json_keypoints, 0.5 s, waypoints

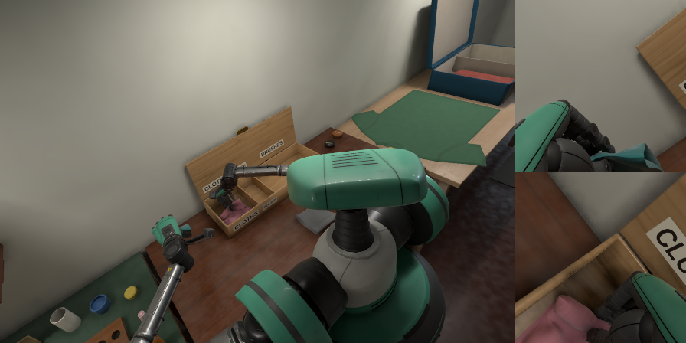R 641 2 834, -25 -7 -96, 92 28 -26, 0, tips 15 37 125, 20 52 126, 3 51 126, -12 47 121, -27 49 109. L 560 249 1001, 58 -7 -81, -81 8 -59, 0, tips 15 -34 124, 24 -48 125, 3 -49 125, -13 -47 122, -28 -49 109. Base. Camera -115 288 1692, 65 -40 -65, -62 -77 -15
{"right": {"points": [671.5, 10.6, 950.1, 632.0, -1.1, 837.0, 650.4, 4.5, 831.7], "thumb": [14.6, 36.8, 125.2], "index": [20.0, 51.5, 125.9], "middle": [3.2, 51.3, 126.1], "ring": [-12.2, 46.9, 121.3], "little": [-27.2, 48.6, 109.4]}, "left": {"points": [490.3, 256.7, 1098.6, 552.1, 249.5, 995.5, 568.3, 248.0, 1007.2], "thumb": [14.5, -34.4, 124.4], "index": [23.6, -48.2, 125.0], "middle": [3.3, -49.4, 125.5], "ring": [-12.6, -47.2, 122.0], "little": [-27.5, -49.2, 109.2]}, "base": [0.0, 0.0, 0.000]}

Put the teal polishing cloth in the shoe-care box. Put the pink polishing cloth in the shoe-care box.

{"right": {"points": [662.8, 16.3, 951.5, 632.1, -1.6, 836.4, 649.0, 8.4, 832.1], "thumb": [17.2, 61.6, 115.6], "index": [19.3, 35.4, 120.0], "middle": [4.3, 43.7, 122.3], "ring": [-12.2, 47.4, 121.1], "little": [-27.1, 48.6, 109.4]}, "left": {"points": [490.2, 256.6, 1098.7, 552.1, 249.5, 995.6, 568.2, 248.0, 1007.3], "thumb": [17.2, -57.0, 115.9], "index": [19.4, -35.9, 119.6], "middle": [4.4, -42.9, 121.9], "ring": [-12.6, -47.1, 122.0]}, "base": [0.2, 0.1, 0.000]}
